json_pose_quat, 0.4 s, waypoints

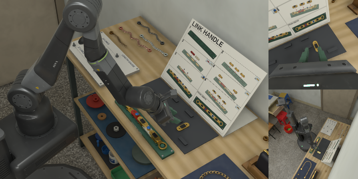R 412 -425 920, 61 -28 -74, -54 -83 -13, 31. Base. Camera -397 -936 1972, 54 48 -69, 67 -74 0
{"arm": {"position": [0.412, -0.425, 0.920], "rotation": [0.041, 0.889, -0.285, 0.356], "gripper": 0.031}, "base": [0.000, 0.000, 0.000]}

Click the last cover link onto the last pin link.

{"arm": {"position": [0.426, -0.444, 0.909], "rotation": [0.062, 0.880, -0.132, 0.451]}}
